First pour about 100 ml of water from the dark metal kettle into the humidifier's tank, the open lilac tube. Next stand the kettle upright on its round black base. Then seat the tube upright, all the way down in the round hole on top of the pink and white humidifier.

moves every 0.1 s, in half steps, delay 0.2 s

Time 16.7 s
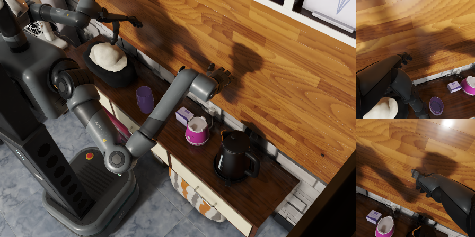C553 R526733456485590541574483565000t567595579i527581605m506585611r484579606e445732381 L432737544534588467434497425096t517537606i532370606m506369607r479369604e312717567

R549502459528516514500 L494492497476510473500
R549502459530516515500 L494492497479508476500
R549502459530518515500e506510514 L494494497482506479500
R548502457530518515500e507508513 L497496497487504485500
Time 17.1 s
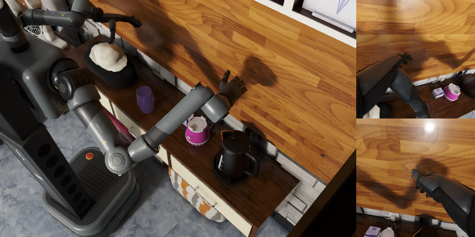C553 R535733448482578560582479553000t567595579i527581605m506585611r484579606e445736383 L431735542546575452429498430096t517537606i532370606m506369607r479369604e304720564

R546504456528518514500 L497498500493502490500
R546504459528518514500 L500500500496502496500
R548504460531516514500
R548504460531516514500
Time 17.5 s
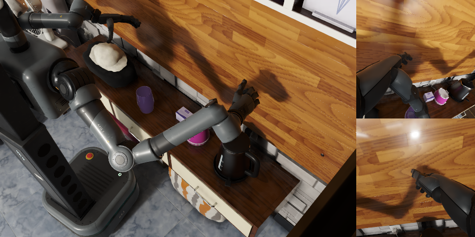C553 R545734440483561577590478537000t567595579i527581605m506585611r484579606e447738387 L430733542552564444427500432096t517537606i532370606m506369607r479369604e298724562

R546504459530518515500
R546502459530518515500
R546502459530518515500
R545504460528518514500
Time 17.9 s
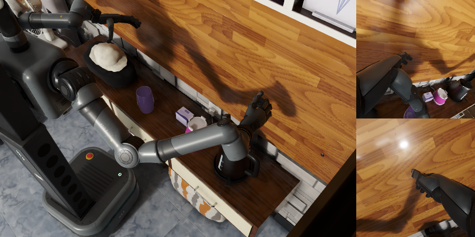C553 R556734432488540591596482520000t567595579i527581605m506585611r484579606e451739391 L430733542552563443426500433096t517537606i532370606m506369607r479369604e298724562

R545504460528516514500
R545504460530516515500
R545504463530516515500
R538504467526516514500
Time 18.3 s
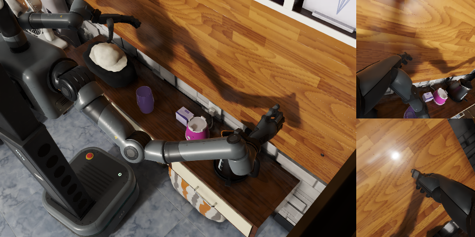C553 R566734423497518598599490505000t567595579i527581605m506585611r484579606e457737396 L430733542552563443426500433096t517537606i532370606m506369607r479369604e298724562

R532502473520514511500
R524500479514510508500
R515498487510506504500
R508500494506504503500
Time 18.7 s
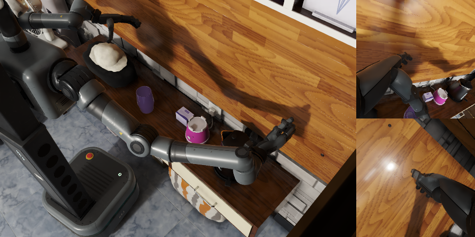C553 R574735416507498600600501493000t567595579i527581605m506585611r484579606e462733399 L430733542552563443426500433096t517537606i532370606m506369607r479369604e298724562

hold
hold
hold
R499502499 L499502499
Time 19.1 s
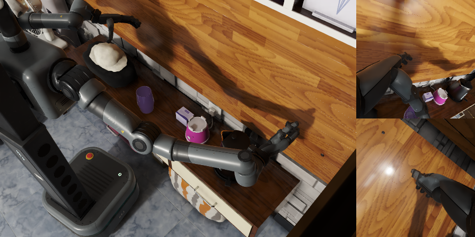C553 R577734414510493599599504490000t567595579i527581605m506585611r484579606e464731400 L430733542552563443426500433096t517537606i532370606m506369607r479369604e298724562

R499508499e500504497 L499508499e499508499
R500518500e500514497 L500516500e499518499
R500526500e500524497 L500524500e500526500
R500532500e501534499 L500532500e499534501
R500538500e501538501 L500540500e497540500
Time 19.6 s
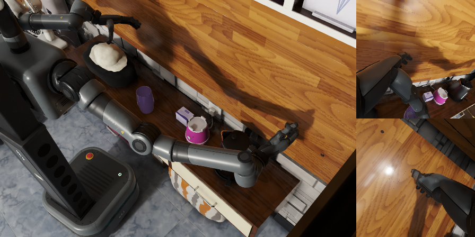C553 R577737414510494599599503490000t567595579i527581605m506585611r484579606e464734400 L430736541552563443426500433096t517537606i532370606m506369607r479369604e298727561

R500546500e503538503 L499548501e497544497
R500548500e503536503 L500548500e497544497
R500542500e501538501 L500542500e499540499
R500536500e500538500 L500538500e499538501
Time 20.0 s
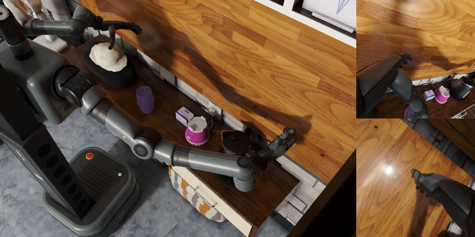C553 R577745414510494599599504490000t567595579i527581605m506585611r484579606e464740400 L430744542552563443426500433096t517537606i532370606m506369607r479369604e298734561

R500538500e500540500 L499538501e499538501
R500540500e500540500 L500540500e500540500
R500538500e499540499 L500538500e500540500
R500540500e500540500 L500540500e499540499
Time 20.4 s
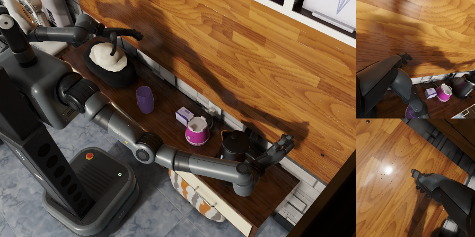C553 R577754414510494599599504490000t567595579i527581605m506585611r484579606e464748400 L430753542552563443426500433096t517537606i532370606m506369607r479369604e298742561

R500540500e500540500 L500540500e497540500
R500542500e500540500 L500542500e499542499
R500540500e500540500 L500540500e499542499
R500538500e500540500 L500540500e497540500
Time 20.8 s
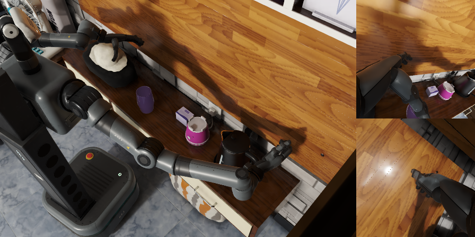C553 R577763414510494599599504490000t567595579i527581605m506585611r484579606e464757400 L430762542552563443426500433096t517537606i532370606m506369607r479369604e298751561

R497538500e499542499 L500538500e499538501
R499538499e499540499 L499538501e497538500
R500538500e500538500 L500538500e497538500
R500536500e501538501 L500538500e500538500
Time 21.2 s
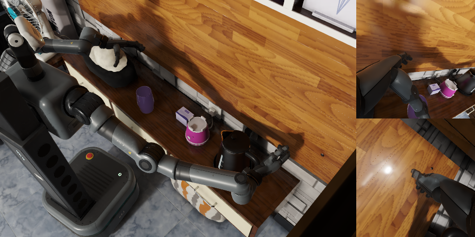C553 R577771414510494599599504490000t567595579i527581605m506585611r484579606e464766400 L430770542552563443426500433096t517537606i532370606m506369607r479369604e298760561

R500538500e500538500 L500538500e500538500
R500538500e500540500 L500538500e497540500
R500540500e500540500 L499540499e499542499
R500538500e500540500 L500538500e499540499
